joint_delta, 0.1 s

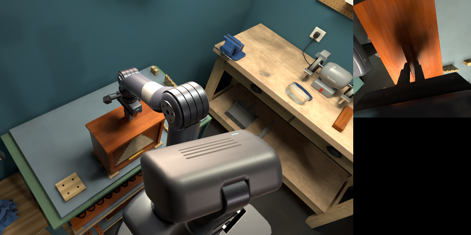R joints 9 19 97 0 63 -99, 435 -56 308, 0 0 -100, 100 0 0, 14. Torso joints 580. Base. Camera -57 300 1146, 35 -50 -79, -66 -73 17

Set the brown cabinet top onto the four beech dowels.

R500501501500498500520 B500500500
